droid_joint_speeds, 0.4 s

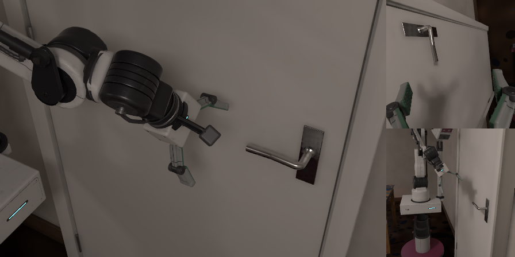R joints -8 3 111 31 74 7, 586 204 1127, 20 53 -82, 0 -84 -54, 125. Torso joints 259. Camera 935 -450 1826, -37 65 -67, 87 49 -1

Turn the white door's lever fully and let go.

done
